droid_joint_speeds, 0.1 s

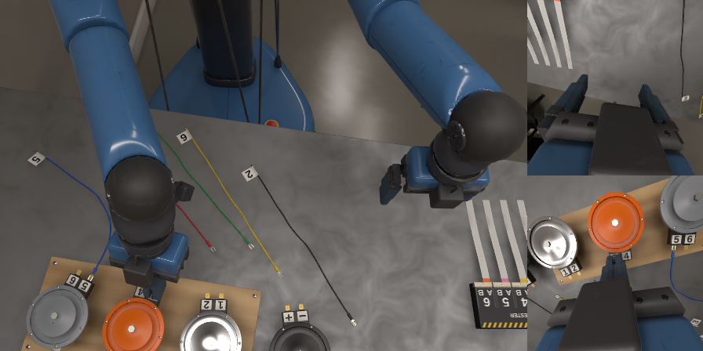R joints -22 36 56 -13 -73 37, 684 -25 64, 37 -8 -92, -22 -97 0, 4. L joints 18 23 88 0 -112 -18, 543 367 113, 0 0 -100, 0 -100 0, 94. Torso joints 761. Camera 773 140 775, -36 -1 -93, -3 100 0

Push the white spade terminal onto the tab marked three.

[0.02, 0.06, -0.15, -0.01, 0.09, 0.01, 0.91, -0.01, 0.04, -0.08, -0.01, 0.03, 0.01, 0.00, 0.000]
